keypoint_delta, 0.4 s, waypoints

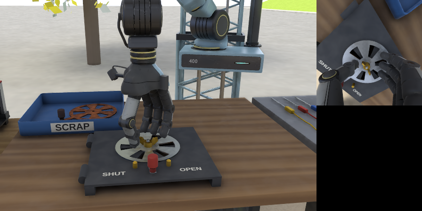R -32 313 690, 1 100 0, 55 -1 84, 57, tips 0 -42 176, 30 38 178, 0 38 178, -30 38 178. Base. Camera 372, 0 33 94, 100 0 0

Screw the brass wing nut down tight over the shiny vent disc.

R509501486501499503497499495t500501500i500500500m500500500r500499500 B500500500
